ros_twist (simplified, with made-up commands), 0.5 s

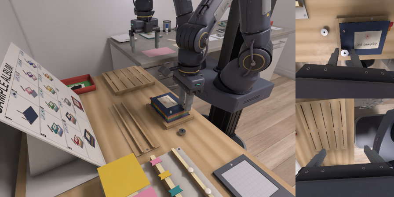R 374 -120 167, 0 0 -100, -100 -1 0, 110. L 393 211 62, 0 0 -100, -13 -99 0, 33. Base. Camera 722 581 413, -37 -74 -56, -89 46 -2

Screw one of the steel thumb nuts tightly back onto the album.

right_twist: {linear: {x: 0.000, y: 0.000, z: 0.000}, angular: {x: 0.00, y: 0.00, z: 0.00}}
right_gripper: {position: 0.110}
left_twist: {linear: {x: -0.001, y: -0.001, z: 0.001}, angular: {x: 0.00, y: 0.00, z: -0.42}}
left_gripper: {position: 0.010}
cmd_vel: {linear: {x: 0.000, y: 0.000}, angular: {z: 0.000}}
